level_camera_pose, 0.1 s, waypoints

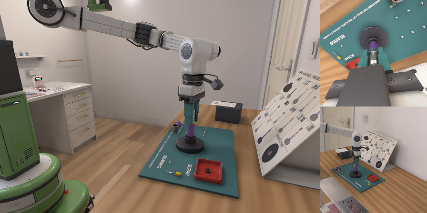R 105 228 588, 0 100 0, 59 0 80, 25. Base. Camera 340, 0 29 96, 100 0 0
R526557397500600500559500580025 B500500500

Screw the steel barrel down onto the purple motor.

R526557397500600500559500580031
